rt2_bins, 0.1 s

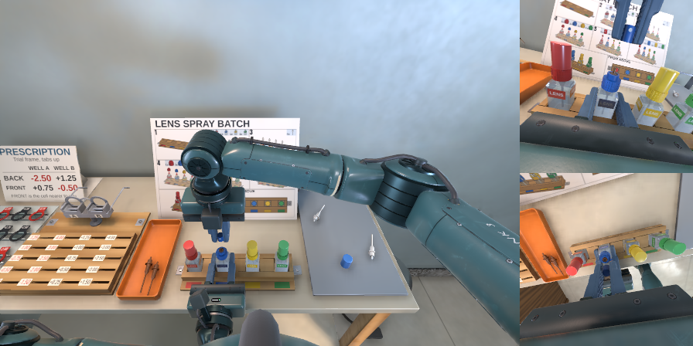R 403 84 947, -1 0 -100, 1 -100 0, 13. L 402 88 850, 100 2 -8, 2 -100 -1, 31. Base. Head 0 40. Camera 114 0 1363, 76 0 -64, 0 -100 0

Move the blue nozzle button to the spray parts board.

0 131 116 132 128 128 128 239 128 128 128 128 128 128 206 128 128 128 128 128
